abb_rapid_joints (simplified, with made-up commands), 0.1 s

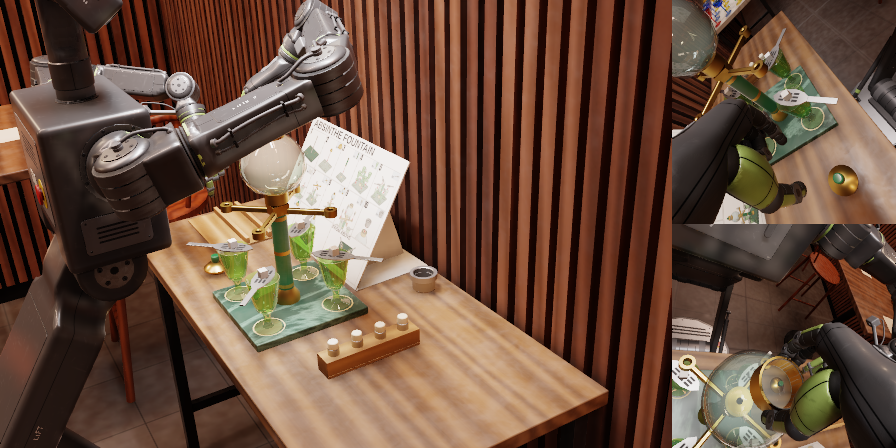R joints 108 11 -91 79 144 -90 -78, 365 43 394, -2 -2 -100, -86 51 1, 50, tips 14 13 124, 24 79 125, 6 77 125, -10 43 56, -22 42 51. L joints 90 89 -100 125 118 -62 -65, 298 278 214, 0 0 -100, 0 100 0, 30, tips 15 -16 125, 15 -78 126, 7 -44 74, -10 -40 66, -21 -39 60. Torso joints 440. Base. Camera -186 -1270 858, 42 80 -43, 87 -49 -7
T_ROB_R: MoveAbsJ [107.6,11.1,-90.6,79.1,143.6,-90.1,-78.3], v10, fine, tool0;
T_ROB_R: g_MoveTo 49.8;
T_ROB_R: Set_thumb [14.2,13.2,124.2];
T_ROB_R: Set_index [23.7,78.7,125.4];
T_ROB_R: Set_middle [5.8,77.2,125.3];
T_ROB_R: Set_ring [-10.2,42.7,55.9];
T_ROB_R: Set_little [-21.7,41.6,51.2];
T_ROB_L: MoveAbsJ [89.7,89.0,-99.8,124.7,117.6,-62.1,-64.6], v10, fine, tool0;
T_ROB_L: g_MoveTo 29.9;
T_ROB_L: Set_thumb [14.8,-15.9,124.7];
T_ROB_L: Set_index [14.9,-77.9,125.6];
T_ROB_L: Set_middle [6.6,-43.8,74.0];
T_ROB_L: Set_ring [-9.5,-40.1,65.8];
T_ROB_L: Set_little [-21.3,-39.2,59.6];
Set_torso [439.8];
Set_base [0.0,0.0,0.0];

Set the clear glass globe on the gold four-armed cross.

T_ROB_R: MoveAbsJ [108.7,15.0,-91.3,84.4,142.6,-82.2,-68.9], v300, fine, tool0;
T_ROB_R: g_MoveTo 34.7;
T_ROB_R: Set_thumb [17.1,45.2,116.2];
T_ROB_R: Set_index [21.7,62.7,122.4];
T_ROB_R: Set_middle [5.8,63.2,121.3];
T_ROB_R: Set_ring [-10.5,42.2,56.4];
T_ROB_R: Set_little [-21.2,41.6,51.2];
T_ROB_L: MoveAbsJ [89.7,89.0,-99.7,124.9,117.5,-62.1,-64.4], v10, fine, tool0;
T_ROB_L: Set_thumb [14.9,-15.7,124.7];
T_ROB_L: Set_index [15.0,-77.9,125.6];
T_ROB_L: Set_middle [6.6,-43.8,74.1];
T_ROB_L: Set_ring [-9.6,-40.1,65.4];
T_ROB_L: Set_little [-20.7,-39.1,58.9];
Set_base [-0.2,-0.1,0.0];
